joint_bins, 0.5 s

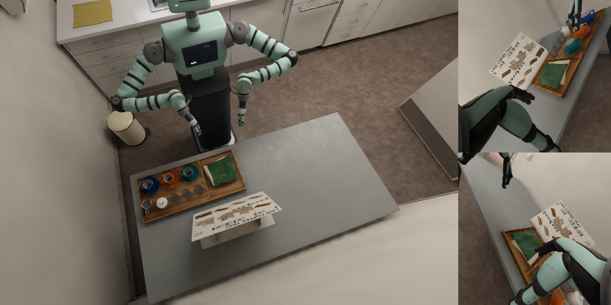R joints 45 62 -52 137 68 -91 87, 373 -151 1044, 1 0 -100, 94 35 1, 81, tips 12 -11 103, 18 89 104, 3 90 105. L joints 61 59 -67 132 66 -87 95, 391 116 1044, 0 0 -100, -94 34 0, 81, tips 13 11 103, 18 -89 104, 3 -90 105. Torso joints 361. Base. Camera 1002 -145 2066, -38 11 -92, 32 95 -2

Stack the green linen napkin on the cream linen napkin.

127 129 128 132 127 126 131 255 128 128 128 128 128 128 128 128 128 128 129 128 132 128 125 132 255 128 128 128 128 128 128 128 128 128 128 117 128 128
